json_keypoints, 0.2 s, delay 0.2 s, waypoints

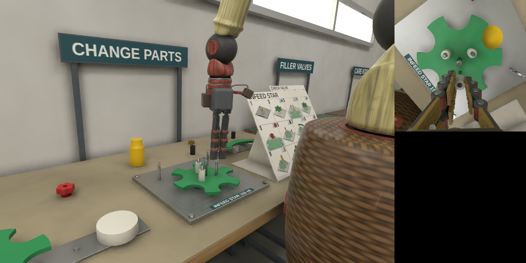R 403 -85 929, 0 0 -100, 57 -82 0, 15. Base. Camera 182 525 1140, 41 -88 -23, -90 -43 2
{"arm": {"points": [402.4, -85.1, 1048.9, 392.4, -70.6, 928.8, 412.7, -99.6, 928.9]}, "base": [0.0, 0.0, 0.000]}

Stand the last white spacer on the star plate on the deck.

{"arm": {"points": [402.2, -85.2, 1038.5, 394.0, -73.6, 918.5, 410.5, -97.1, 918.5]}, "base": [0.6, 0.3, 0.000]}
